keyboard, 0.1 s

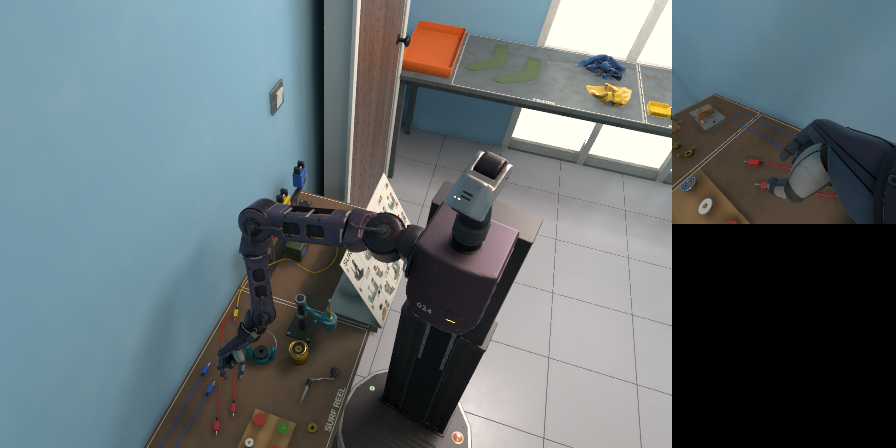R -255 1248 565, 8 75 -66, -98 17 8, 15, tips 13 20 104, 12 58 105, 5 37 62, -9 33 56, -18 33 50. Base. Camera 1373, 1 74 67, 100 -2 0

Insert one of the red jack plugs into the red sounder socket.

> a2 f2 s2 i2 q2 j2 x1
